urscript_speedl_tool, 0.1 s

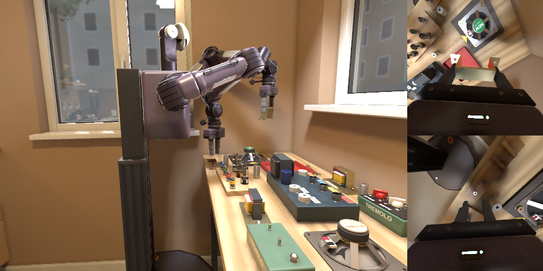R 50 253 1086, 0 100 -1, 71 1 71, 31. L 327 49 1144, -1 100 0, 63 1 78, 81. Base. Camera 338, 0 15 99, 100 2 0

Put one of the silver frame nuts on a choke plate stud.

speedl(in_tool([0.009, 0.001, 0.118, -0.01, 0.02, 0.48]), a=5) # right
rq_move(183) # right
speedl(in_tool([0.000, 0.000, 0.000, 0.00, 0.00, 0.00]), a=5) # left
rq_move(76) # left
set_base([0.000, 0.000, 0.00])
